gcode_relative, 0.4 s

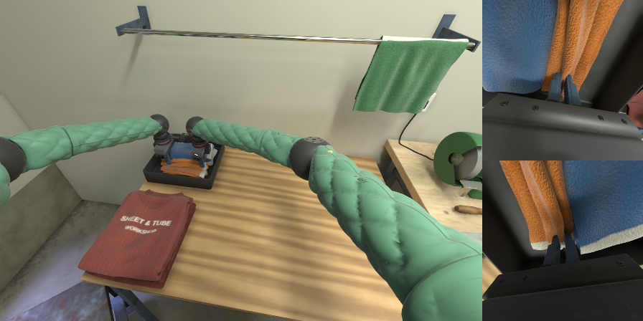R 923 186 826, 4 0 -100, 99 -14 4, 11. L 939 348 826, 4 -1 -100, -99 15 -4, 8. Base. Head 0 41. Camera 152 5 1532, 75 0 -66, 0 -100 0

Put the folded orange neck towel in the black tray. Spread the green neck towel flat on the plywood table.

T1 G91 G1 X-11.9 Y1.3 Z42.3 A-0.2 B-0.9 C0.0 S7.6
T2 G91 G1 X-9.1 Y2.9 Z42.2 A0.2 B-0.9 C0.3 S5.2
